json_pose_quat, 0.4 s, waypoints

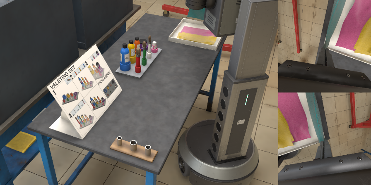R 588 -171 192, 24 -18 -95, 76 -58 30, 2. L 720 1 191, 23 -18 -95, -76 58 -30, 3. Base. Camera -1427 943 1110, 77 -20 -60, -25 -97 0
{"right": {"position": [0.588, -0.171, 0.192], "rotation": [0.137, 0.886, 0.438, 0.068], "gripper": 0.002}, "left": {"position": [0.720, 0.001, 0.191], "rotation": [0.065, -0.438, 0.886, -0.136], "gripper": 0.003}, "base": [0.000, 0.000, 0.000]}

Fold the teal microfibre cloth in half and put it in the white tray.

{"right": {"position": [0.591, -0.171, 0.191], "rotation": [0.141, 0.887, 0.434, 0.069], "gripper": 0.000}, "left": {"position": [0.724, -0.001, 0.192], "rotation": [0.069, -0.432, 0.888, -0.141], "gripper": 0.005}}
